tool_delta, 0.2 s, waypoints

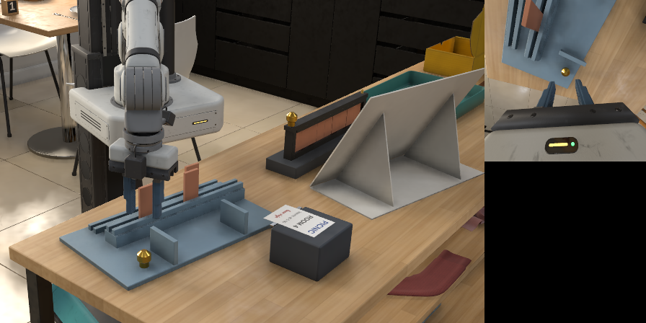R -151 604 1156, -1 100 0, 96 1 -28, 39. Base. Camera 732, 2 40 92, 100 -4 0

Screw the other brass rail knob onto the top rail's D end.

R497501516500500500500 B500500500
